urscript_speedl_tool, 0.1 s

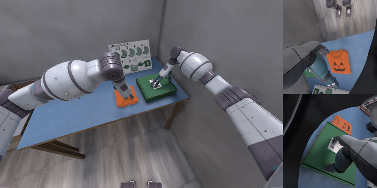R 217 570 618, 26 96 6, -92 27 -29, 119, tips 21 23 153, 36 162 134, 6 190 125. L -132 446 417, -31 64 70, -60 -71 38, 119, tips 21 13 152, 30 -130 153, 6 -130 155. Base. Head 0 50. Camera 1457, 0 77 64, 100 0 0

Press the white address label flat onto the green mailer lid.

speedl(in_tool([0.000, 0.000, 0.000, 0.00, 0.00, 0.00]), a=5) # right
rq_move(0) # right
set_thumb([0.000, 0.000, 0.000]) # right
set_index([0.000, 0.000, 0.000]) # right
set_middle([-0.008, -0.011, 0.008]) # right
speedl(in_tool([0.000, 0.000, 0.000, 0.00, 0.00, 0.00]), a=5) # left
rq_move(0) # left
set_thumb([0.000, 0.000, 0.000]) # left
set_index([0.000, 0.000, 0.000]) # left
set_middle([0.000, 0.000, 0.000]) # left
set_base([0.000, 0.000, 0.00])
set_head([0.00, 0.00])
